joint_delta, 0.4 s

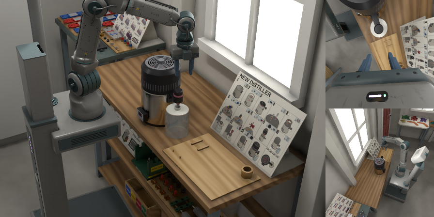R joints 72 10 46 103 -8 71 -103, 421 -224 359, -1 -1 -100, 98 -20 -1, 49. Torso joints 524. Base. Camera -460 -1819 1363, 37 75 -55, 90 -44 0

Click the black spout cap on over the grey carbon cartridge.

done
